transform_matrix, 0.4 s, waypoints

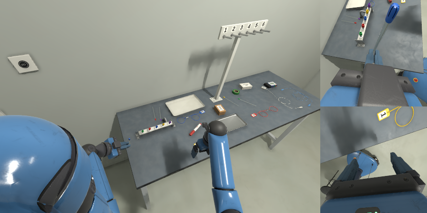R 539 15 142, 2 7 -100, 67 -74 -4, 94. L 395 400 131, 74 -26 -62, -55 -76 -34, 6. Base. Head 28 44. Camera 104 35 855, 63 33 -70, 47 -88 0
right matrix: 0.745 0.666 0.023 0.539 0.664 -0.745 0.070 0.015 0.064 -0.036 -0.997 0.142; gripper: 0.094
left matrix: 0.386 -0.551 0.740 0.395 -0.596 -0.761 -0.256 0.400 0.704 -0.342 -0.622 0.131; gripper: 0.006
base: 0.000 0.000 0.000
head: 0.486 0.776

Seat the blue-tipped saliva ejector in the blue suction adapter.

right matrix: 0.745 0.666 0.025 0.538 0.664 -0.745 0.068 0.016 0.064 -0.034 -0.997 0.142
left matrix: 0.385 -0.551 0.740 0.395 -0.595 -0.762 -0.257 0.402 0.706 -0.341 -0.621 0.131
base: 0.018 -0.025 0.030
